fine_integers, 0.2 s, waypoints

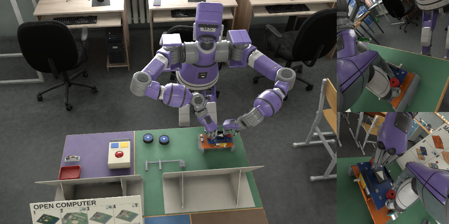R 452 -23 79, 0 -1 -100, 82 57 -1, 13, tips 15 27 124, 15 66 126, 7 45 63, -10 43 55. L 453 82 79, 0 1 -100, 52 85 1, 14, tips 16 -27 124, 15 -66 125, 7 -45 62, -10 -43 56. Base. Camera 1549 -325 1363, -71 5 -70, 8 100 -1
45157,-2260,7880,14620,27755,-217,1317,1509,2697,12408,1546,6566,12558,678,4463,6272,-1037,4321,5539,45255,8214,7867,-8468,-30221,-187,1371,1554,-2661,12411,1547,-6601,12544,680,-4464,6245,-995,-4275,5572,0,0,0

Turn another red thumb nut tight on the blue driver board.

45155,-2251,7880,9071,30087,-147,1464,1483,2600,12412,1546,6704,12566,676,4468,6269,-1033,4242,5608,45236,8213,7854,-2546,-31281,14,1473,1575,-2595,12409,1535,-6635,12565,678,-4470,6242,-993,-4278,5565,-5,1,0
